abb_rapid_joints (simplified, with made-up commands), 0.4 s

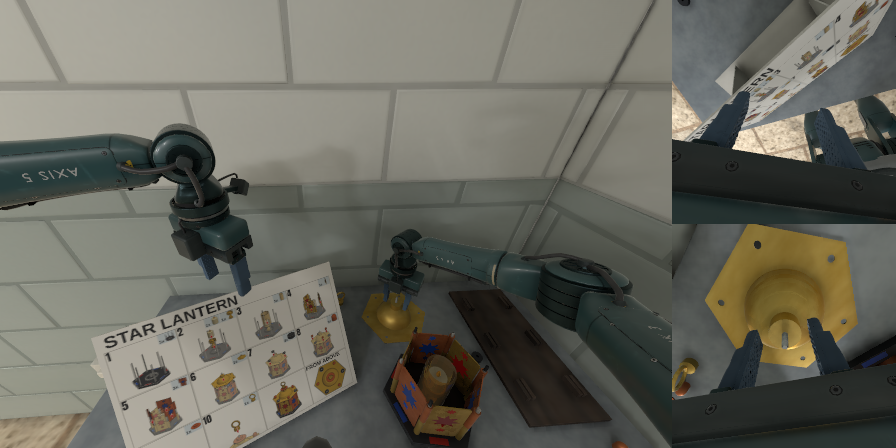R joints 73 29 -93 62 -99 74 72, 566 -213 66, 0 -1 -100, -60 -80 0, 48. L joints 113 42 -100 110 -72 90 -145, 414 158 333, 0 1 -100, -52 -85 -1, 68. Torso joints 488. Base. Camera 119 -6 618, 85 -6 -53, -7 -100 0
T_ROB_R: MoveAbsJ [73.3,28.8,-92.7,62.4,-98.6,73.9,72.1], v10, fine, tool0;
T_ROB_R: g_MoveTo 47.5;
T_ROB_L: MoveAbsJ [113.2,42.2,-99.8,109.8,-72.2,90.3,-145.4], v10, fine, tool0;
T_ROB_L: g_MoveTo 68.0;
Set_torso [488.0];
Set_base [0.0,0.0,0.0];

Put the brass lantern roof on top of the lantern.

T_ROB_R: MoveAbsJ [72.8,28.5,-92.8,61.7,-98.8,73.3,71.9], v20, fine, tool0;
T_ROB_R: g_MoveTo 21.5;
Set_base [0.0,-0.2,0.0];
